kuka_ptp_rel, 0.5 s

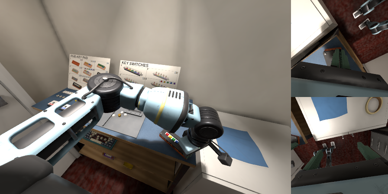R joints -3 114 41 115 -68 89 -141, 415 -378 200, 0 0 -100, 0 -100 0, 110. L joints 120 -1 -101 90 94 -79 -49, 425 -83 34, 0 0 -100, -65 76 0, 5. Torso joints 410. Base. Camera 195 28 471, 76 25 -60, 32 -95 0

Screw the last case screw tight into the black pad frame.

R: PTP_REL {A1 -0.08, A2 -0.01, A3 -0.04, A4 0.00, A5 -0.04, A6 -0.06, A7 -0.01}
L: PTP_REL {A1 -0.98, A2 0.26, A3 1.02, A4 -0.11, A5 -0.71, A6 -0.91, A7 -59.93}
L: GRIP(0.4)
